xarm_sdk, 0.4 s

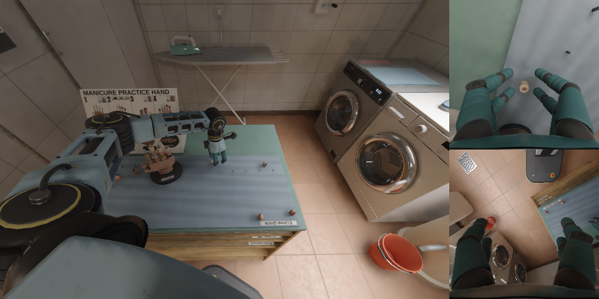R 334 -241 456, 0 0 -100, 0 100 0, 112, tips 19 -66 131, 19 66 131, -19 66 131, -19 -66 131. L 510 289 42, 0 0 -100, -64 -77 0, 33, tips 19 24 131, 19 -25 131, -19 -24 131, -19 24 132. Base. Head 29 49. Camera 122 38 632, 58 31 -75, 48 -88 0
right.set_servo_cartesian([333.6, -240.7, 455.9, 180.0, -0.1, 180.0])
right.set_gripper_position(850)
right.move_thumb(18.6, -65.9, 131.1)
right.move_index(18.6, 65.7, 131.2)
right.move_middle(-18.6, 65.7, 131.2)
right.move_ring(-18.6, -65.7, 131.2)
left.set_servo_cartesian([509.6, 288.9, 42.4, 179.9, -0.4, -39.7])
left.set_gripper_position(248)
left.move_thumb(18.6, 24.2, 131.3)
left.move_index(18.6, -24.5, 131.3)
left.move_middle(-18.6, -23.9, 131.4)
left.move_ring(-18.6, 24.1, 131.5)
base.move(0.0, 0.0, 0.0)
head.move(28.6, 48.8)

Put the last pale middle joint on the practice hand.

right.set_servo_cartesian([333.5, -240.7, 455.9, 179.9, -0.1, 180.0])
left.set_servo_cartesian([509.3, 289.0, 28.2, 180.0, -0.5, -39.6])
left.move_thumb(18.6, 25.0, 131.3)
left.move_index(18.6, -25.0, 131.3)
left.move_middle(-18.6, -24.0, 131.4)
left.move_ring(-18.6, 24.7, 131.7)
base.move(-0.1, 0.0, 0.0)
